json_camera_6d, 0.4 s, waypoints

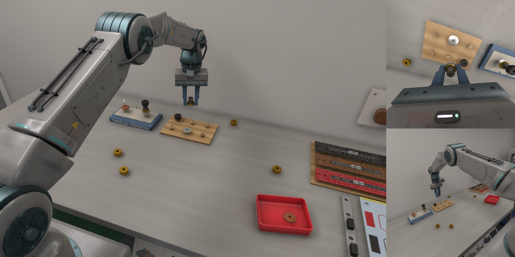R -9 -98 1003, -3 81 58, -100 1 -5, 29. Base. Camera 1435, 3 -81 -58
{"arm": {"position": [-0.009, -0.098, 1.003], "rotation": [0.047, 0.580, -0.813, -0.999, 0.007, -0.053], "gripper": 0.029}, "base": [0.000, 0.000, 0.000]}

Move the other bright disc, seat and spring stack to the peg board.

{"arm": {"position": [0.000, -0.082, 1.012], "rotation": [0.033, 0.580, -0.814, -0.999, 0.001, -0.040], "gripper": 0.023}, "base": [0.000, 0.000, 0.001]}
